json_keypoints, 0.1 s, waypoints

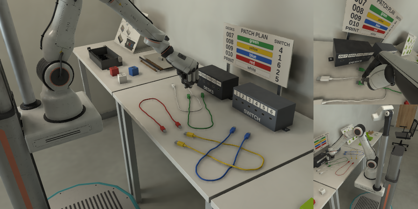R 659 0 67, 12 9 -99, 69 -72 2, 0, tips 21 57 177, 24 75 178, 8 62 105, -14 57 94, -30 55 85. Base. Camera -31 -1128 663, 36 81 -47, 89 -44 -7
{"arm": {"points": [644.7, -10.8, 186.0, 652.2, 7.3, 67.2, 666.1, -7.1, 67.6], "thumb": [20.9, 56.8, 177.0], "index": [23.6, 74.6, 178.4], "middle": [8.3, 62.2, 105.0], "ring": [-14.1, 57.3, 93.6], "little": [-30.4, 55.3, 84.7]}, "base": [0.0, 0.0, 0.000]}

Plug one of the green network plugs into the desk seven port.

{"arm": {"points": [644.6, -10.9, 186.1, 652.1, 7.2, 67.3, 666.0, -7.2, 67.7], "thumb": [22.0, 57.9, 175.1], "index": [24.6, 71.6, 177.4], "middle": [8.3, 62.2, 105.2], "ring": [-14.2, 57.5, 93.9], "little": [-29.7, 55.1, 84.4]}}
